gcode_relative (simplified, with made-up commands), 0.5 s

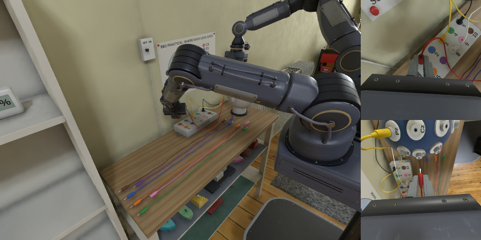R 532 -145 267, 0 17 -99, -100 0 0, 11. L 673 152 102, 42 -49 -76, -77 -64 -1, 11. Base. Camera -1 703 577, 66 -56 -50, -68 -73 -9

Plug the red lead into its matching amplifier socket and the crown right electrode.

T1 G91 G1 X0.0 Y-10.8 Z-7.4 A0.2 B-0.2 C0.0 S0.0
T2 G91 G1 X0.3 Y-5.2 Z-14.8 A-0.8 B-0.4 C0.1 S0.0
